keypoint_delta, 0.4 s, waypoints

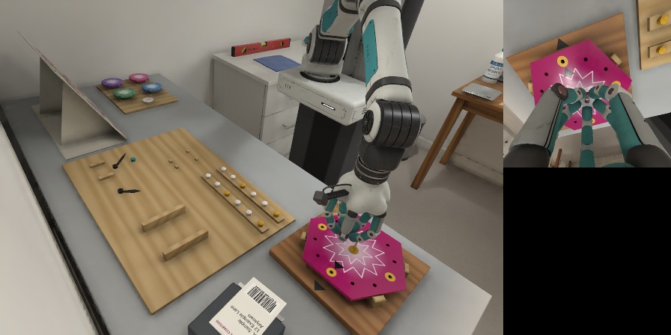R 240 471 429, -1 100 0, 52 0 86, 19, tips 0 -17 146, 17 -6 146, 10 14 146, -10 14 146, -17 -5 146. Base. Camera 1378, 5 60 80, 100 -8 0

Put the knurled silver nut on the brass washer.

R530502494515500511486500490t500507496i487503493m493492495r507492494l512504494 B500500500
